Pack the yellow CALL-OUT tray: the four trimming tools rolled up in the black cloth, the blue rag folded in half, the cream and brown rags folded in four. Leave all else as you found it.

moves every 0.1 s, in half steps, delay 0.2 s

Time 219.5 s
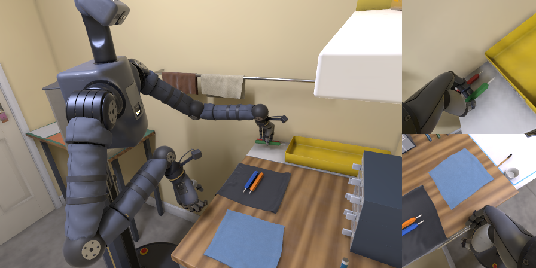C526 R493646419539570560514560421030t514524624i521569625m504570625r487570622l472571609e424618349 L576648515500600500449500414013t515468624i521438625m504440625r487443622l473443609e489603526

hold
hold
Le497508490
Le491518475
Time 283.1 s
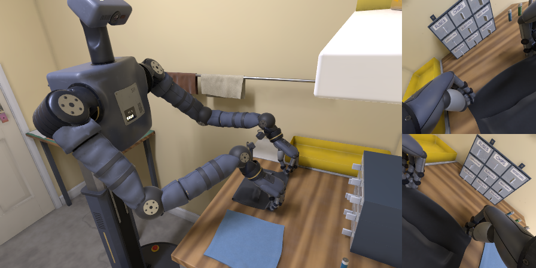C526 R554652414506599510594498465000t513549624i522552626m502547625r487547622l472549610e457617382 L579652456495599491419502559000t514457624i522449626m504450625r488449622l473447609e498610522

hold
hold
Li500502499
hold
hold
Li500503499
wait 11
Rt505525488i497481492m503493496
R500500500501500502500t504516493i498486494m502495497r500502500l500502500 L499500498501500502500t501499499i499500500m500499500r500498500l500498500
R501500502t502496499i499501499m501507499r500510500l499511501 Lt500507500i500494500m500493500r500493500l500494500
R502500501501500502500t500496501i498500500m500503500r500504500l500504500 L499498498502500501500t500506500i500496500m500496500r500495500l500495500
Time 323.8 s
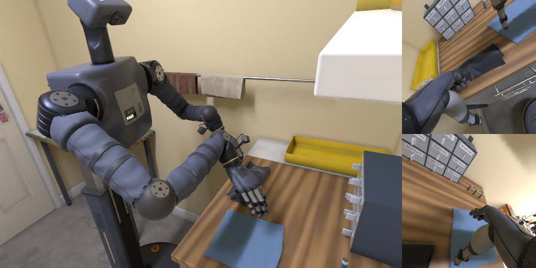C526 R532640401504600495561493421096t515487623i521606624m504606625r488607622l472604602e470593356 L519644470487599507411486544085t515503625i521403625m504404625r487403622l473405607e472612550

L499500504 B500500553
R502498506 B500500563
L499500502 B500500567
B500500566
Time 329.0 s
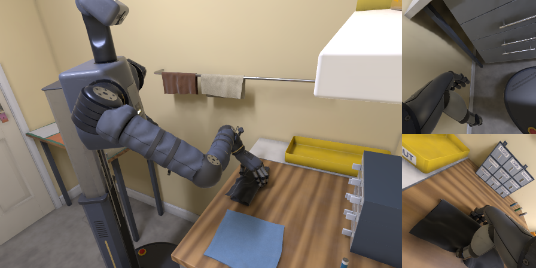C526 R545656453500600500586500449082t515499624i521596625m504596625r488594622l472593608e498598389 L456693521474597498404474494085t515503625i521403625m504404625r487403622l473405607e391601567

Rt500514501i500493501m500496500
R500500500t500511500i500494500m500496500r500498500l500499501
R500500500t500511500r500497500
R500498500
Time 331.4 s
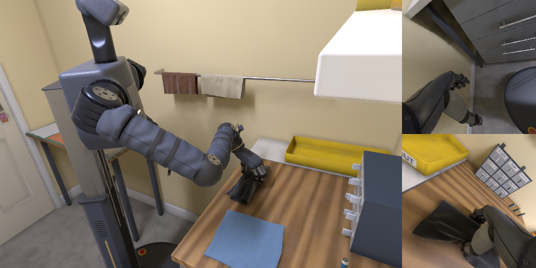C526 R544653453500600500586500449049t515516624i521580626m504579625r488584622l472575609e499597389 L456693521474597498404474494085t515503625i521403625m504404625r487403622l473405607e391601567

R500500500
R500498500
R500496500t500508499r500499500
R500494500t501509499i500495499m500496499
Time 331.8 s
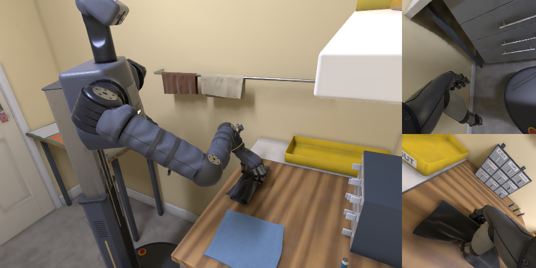C526 R544653453500600500586500449049t515515624i521579626m504579625r488583622l472575609e499597389 L456693521474597498404474494085t515503625i521403625m504404625r487403622l473405607e391601567

R501492498t501510499i500494499m500496499r500499500l500499500
R501492498t501511498i500494499m500496499r500499500
R500490500t501512498i500493499m500496499r500498500l500498500
R500488500t500511498i500494499m500495499l500498500
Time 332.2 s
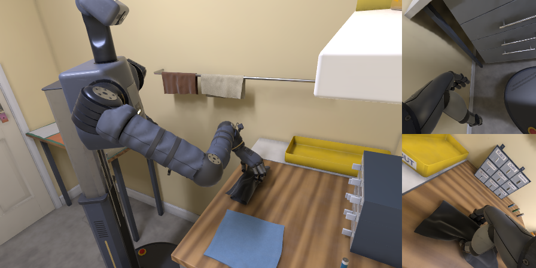C526 R544652453500600500586500449041t515520624i521576625m504576625r488583622l472575609e499597388 L456693521474597498404474494085t515503625i521403625m504404625r487403622l473405607e391601567

R500486500t500509499i500494500m500496500r500498500l500497500
R500486500t500507499i500495500m500496500r500498500l500497500
R500486500t500505499i500496500m500496500l500496500
R500484500t500505499i499496499m500496500r500498500l500496500
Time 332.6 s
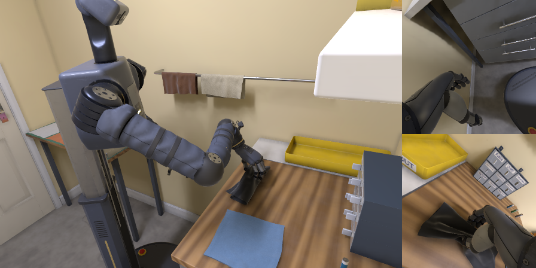C526 R544649453500600500586500450023t516532622i521569624m504571624r488580622l472572609e499596388 L456693521474597498404474494085t515503625i521403625m504404625r487403622l473405607e391601567

R500482500i499496500m500496500l500496500
R500484500t500503500i500496500m500497500r500498500l500497500
Rt500503500i500497500m500497500r500498500l500497500
Rt500503500i500497500m500497500l500497500
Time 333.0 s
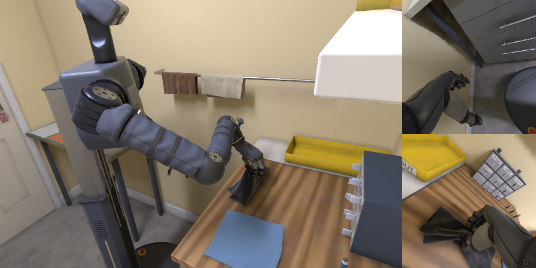C526 R544645453500600500586500449013t516537621i520564624m504566624r488578622l472567609e500595388 L456693521474597498404474494085t515503625i521403625m504404625r487403622l473405607e391601567

Rt500503500i500497500m500497500r500498500l500497500
Rt500503499i500497499m500497499l500497500
Rt500503499i500497499m500497500r500498500l500497500
Rt500503499i500497499m500497500r500498500l500497500
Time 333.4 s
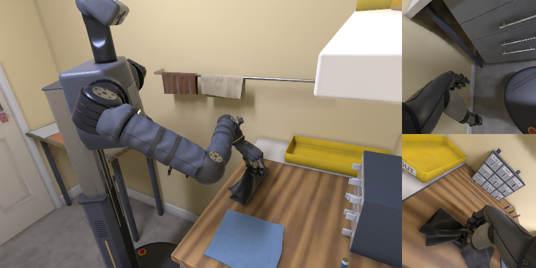C526 R544645453500600500586500449006t516541621i521560624m504563624r488576622l472563609e500595388 L456693521474597498404474494085t515503625i521403625m504404625r487403622l473405607e391601567

Ri500498500
Ri500498500r500498499
Rt500503500m500499500l500499500
Ri500497500m500498500
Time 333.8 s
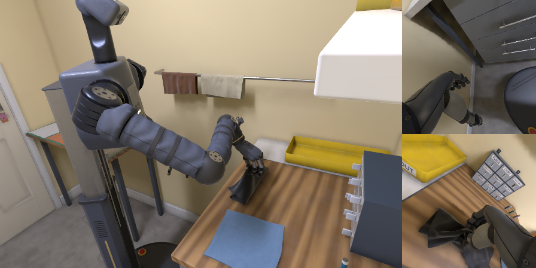C526 R544645453500600500586500449002t516542621i521558624m504559624r488574622l472560609e500595388 L456693521474597498404474494085t515503625i521403625m504404625r487403622l473405607e391601567

Ri500497499l500499500
Rt500504499i500496499m500498500l500498500
Rt500501500i500497500
Rt500499501i500498500m500499500
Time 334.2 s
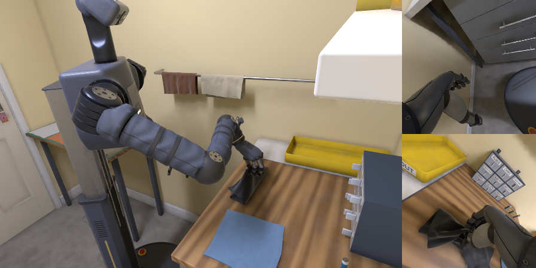C526 R544645453500600500586500449001t516542622i521558624m504558624r488573621l472559609e500595388 L456693521474597498404474494085t515503625i521403625m504404625r487403622l473405607e391601567

Rt499498501i500499500r499501501l500498500
Rt499498501
Rt499497501
hold
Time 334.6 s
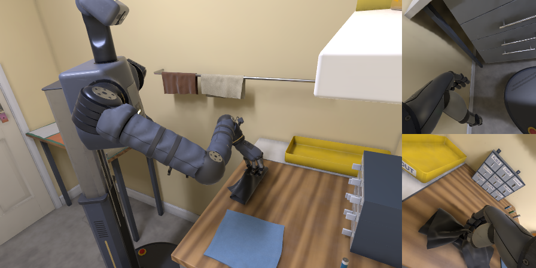C526 R544645453500600500586500449002t516541623i521557625m504558625r488573621l472557609e500595388 L456693521474597498404474494085t515503625i521403625m504404625r487403622l473405607e391601567

Ri500501500r500499500l501499500
Rt500498500
hold
Rm500500501
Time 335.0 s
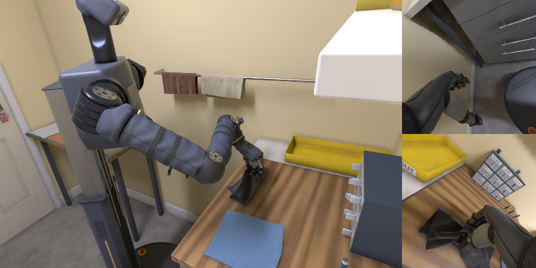C526 R544645453500600500586500449005t515538624i521558625m504557625r487573622l472555609e500595388 L456693521474597498404474494085t515503625i521403625m504404625r487403622l473405607e391601567

hold
hold
Rt500499501
R498500501t500501500i500499500r500499500
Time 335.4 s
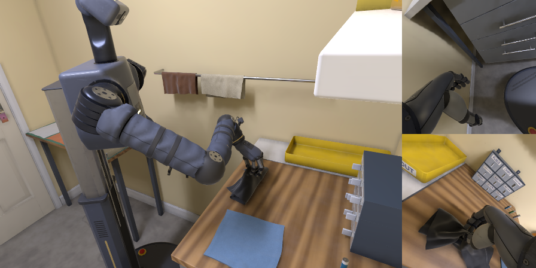C526 R544645453500600500586500449006t515537623i521558625m504558625r487573622l473555609e500595388 L456693521474597498404474494085t515503625i521403625m504404625r487403622l473405607e391601567

R489502505497500495500t501506499i500497500m500498499
R480504511493500489500t501511496i500495498m500497498r500498500
R479506514493500487500t501512496i500494498m500497498r500498499
R482504511493500489500t501509497
R487504507t500504499i500497499m500499500r500497500l499502500
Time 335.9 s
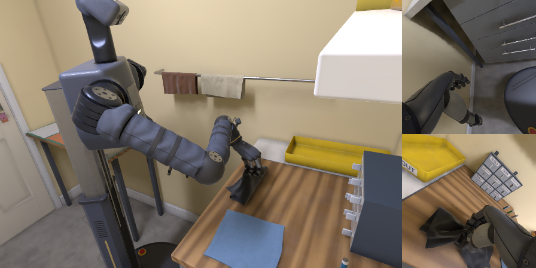C526 R543645454504600498586495449000t515541623i521556625m504556625r487572622l473555609e500596389 L456693521474597498404474494085t515503625i521403625m504404625r487403622l473405607e391601567

R491502504t500494501i500503500m500505501r500496501l500506500
R491502504t499489502i500507501m500508501r500495501l499510500
R491500504t499489502m500506501r500495500l500507500e503496503
R491500506t500490501i500507501m500506500r500501500l500508500
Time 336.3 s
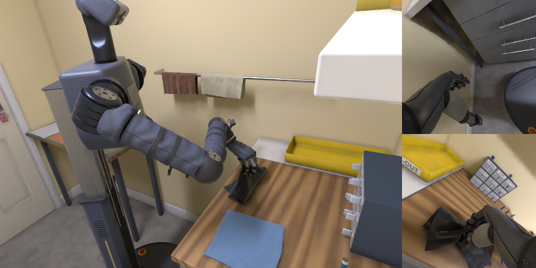C526 R540646456509599495586490450002t516541623i521557624m504557625r487568622l472557609e499597392 L456693521474597498404474494085t515503625i521403625m504404625r487403622l473405607e391601567

R489500507t500495500i500504500r500502500
R486502508t500495500i500505500m500505500r500505500l500506500
R482502509r500503500
R478502512t500495500i500505500m500505500r500504500l500505500
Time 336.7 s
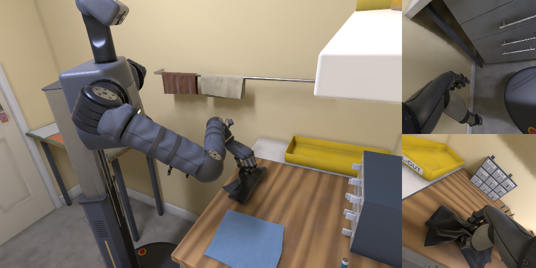C526 R538646457509599495586490450023t515528625i521566626m504565625r487566622l472568609e499597393 L456693521474597498404474494085t515503625i521403625m504404625r487403622l473405607e391601567

R479502514r500503500
R479506514t500495500i500504500m500505500r500505500l500505500
R476510512i500503500
R478512512t500495500i500504500m500504500r500505500l500504500
